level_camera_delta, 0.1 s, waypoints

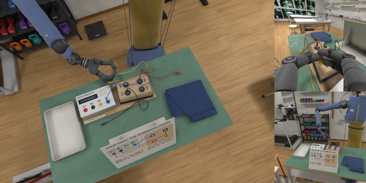R -166 850 388, 90 37 -21, -22 -3 -98, 0, tips 0 -9 159, 15 1 159, -15 17 159. Base. Camera 1047, -3 95 30, 100 3 0

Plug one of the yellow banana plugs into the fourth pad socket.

R550500470506504466500t500510493i500494496m500493497 B500500500
